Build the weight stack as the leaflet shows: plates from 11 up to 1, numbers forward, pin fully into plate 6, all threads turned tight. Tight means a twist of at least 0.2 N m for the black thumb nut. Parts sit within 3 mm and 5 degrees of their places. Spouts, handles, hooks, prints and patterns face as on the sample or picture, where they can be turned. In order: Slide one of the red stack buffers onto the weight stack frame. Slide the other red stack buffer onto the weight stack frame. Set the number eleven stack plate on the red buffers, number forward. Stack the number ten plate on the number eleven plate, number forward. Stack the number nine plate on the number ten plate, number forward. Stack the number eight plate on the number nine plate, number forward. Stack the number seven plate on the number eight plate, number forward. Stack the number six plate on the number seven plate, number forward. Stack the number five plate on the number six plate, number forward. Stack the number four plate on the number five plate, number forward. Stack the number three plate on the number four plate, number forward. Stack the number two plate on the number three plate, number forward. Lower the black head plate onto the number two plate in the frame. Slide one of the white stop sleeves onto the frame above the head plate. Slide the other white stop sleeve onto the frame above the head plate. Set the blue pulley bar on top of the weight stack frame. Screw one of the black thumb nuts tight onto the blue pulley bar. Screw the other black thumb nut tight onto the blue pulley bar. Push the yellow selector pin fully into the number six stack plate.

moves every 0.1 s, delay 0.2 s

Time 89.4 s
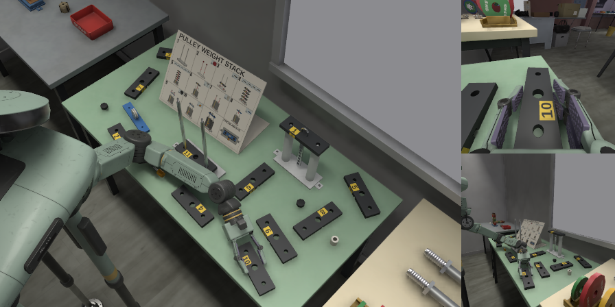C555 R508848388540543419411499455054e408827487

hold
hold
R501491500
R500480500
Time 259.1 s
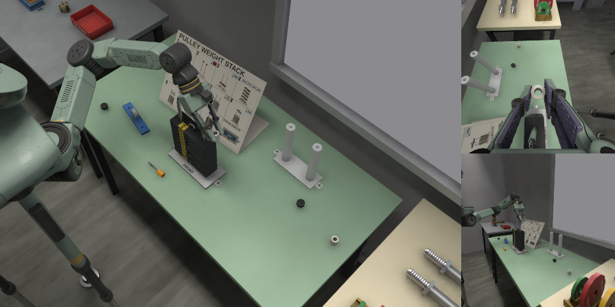C555 R476769464535579449417501444022e378760524

R483489529504523503500
R490502518503514502500
R496510509502507502500
R499509503
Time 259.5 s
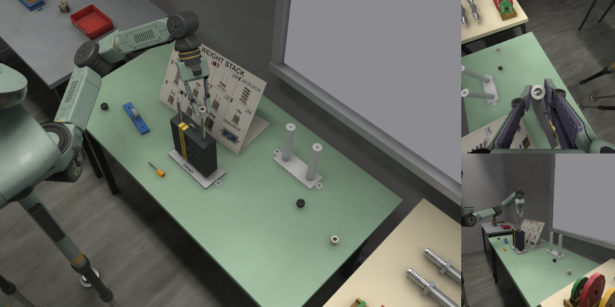C555 R469763476516582445403501474022e383760523

R500504501
hold
hold
hold
R500500500500501500500
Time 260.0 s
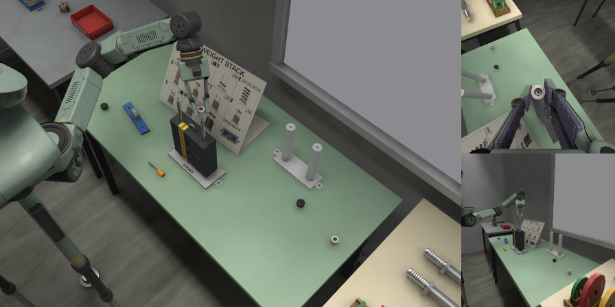C555 R469766477514583446403500476022e384761523

R500506499
R501512498500500500500
R501515498
R500515499
R500515500
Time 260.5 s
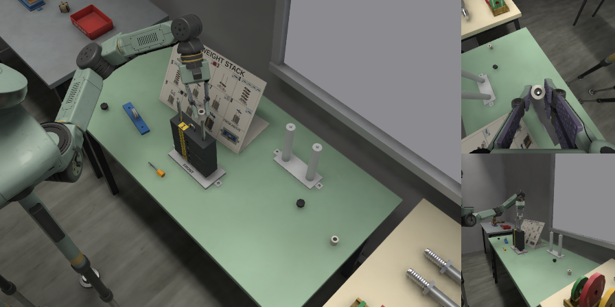C555 R469770476513583445403500477022e383763523

R500515500
R500519500
R500528500
R500534500
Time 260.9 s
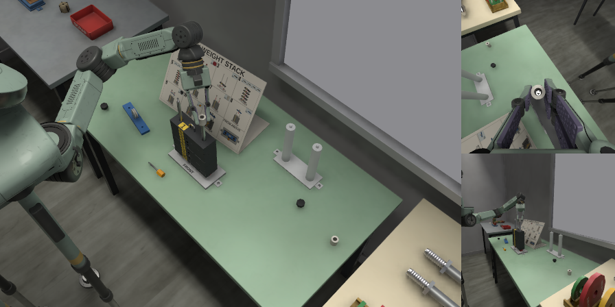C555 R469776476513583446403500477022e382767524

R500538500
R500534500
R500527500
R500517501
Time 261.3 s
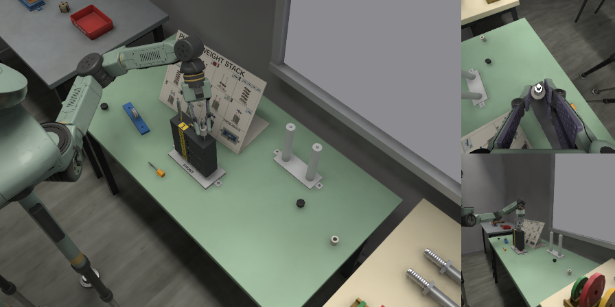C555 R469791476513583445403500477022e379777525

R500512500
R500507500
hold
hold
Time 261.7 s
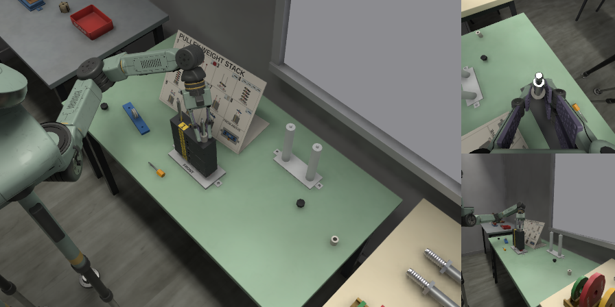C555 R469796476513583445403500477022e379780525

R500501500500500500514
hold
hold
hold
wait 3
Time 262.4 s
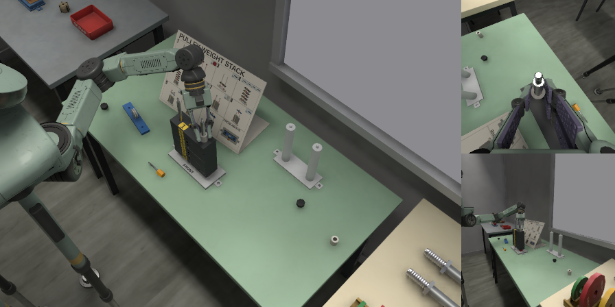C555 R469796476514582445403500477022e378780525

hold
hold
hold
R499496504
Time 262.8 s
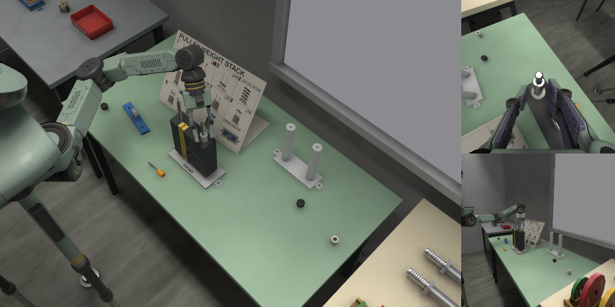C555 R469796476514583445403500477036e378780525

R497489512
R497482518501500500507
R499480520
R509483519502498501500
